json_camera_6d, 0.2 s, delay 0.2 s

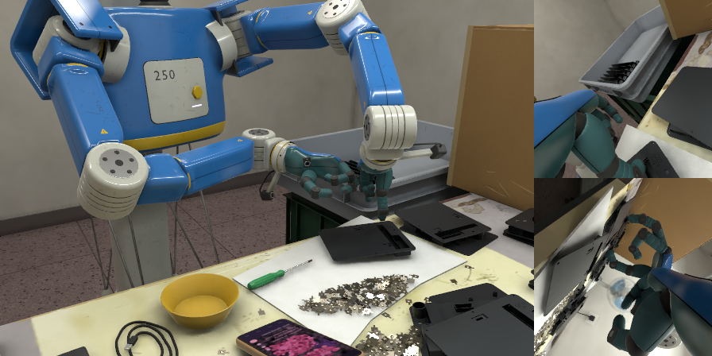R 126 28 825, 21 49 -85, 97 -19 13, 5, tips 18 32 107, 18 62 108, 6 43 74. L 212 56 921, 8 92 39, 12 38 -92, 43, tips 15 -7 119, 15 -86 120, 6 -44 74. Base. Camera 1155, 0 -94 -33
{"right": {"position": [0.126, 0.028, 0.825], "rotation": [0.099, 0.852, 0.514, 0.974, -0.190, 0.127], "gripper": 0.005, "thumb": [0.018, 0.032, 0.107], "index": [0.018, 0.062, 0.108], "middle": [0.006, 0.043, 0.074]}, "left": {"position": [0.212, 0.056, 0.921], "rotation": [0.990, -0.118, 0.080, 0.119, 0.381, -0.917], "gripper": 0.043, "thumb": [0.015, -0.007, 0.119], "index": [0.015, -0.086, 0.120], "middle": [0.006, -0.044, 0.074]}, "base": [0.000, 0.000, 0.000]}

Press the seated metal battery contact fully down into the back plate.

{"right": {"position": [0.126, 0.028, 0.825], "rotation": [0.099, 0.852, 0.514, 0.974, -0.190, 0.127], "gripper": 0.005, "thumb": [0.018, 0.032, 0.107], "index": [0.018, 0.061, 0.108], "middle": [0.006, 0.043, 0.074]}, "left": {"position": [0.210, 0.054, 0.927], "rotation": [0.990, -0.118, 0.081, 0.120, 0.381, -0.917], "gripper": 0.043, "thumb": [0.016, -0.007, 0.119], "index": [0.015, -0.086, 0.120], "middle": [0.006, -0.043, 0.074]}, "base": [0.000, 0.000, 0.000]}
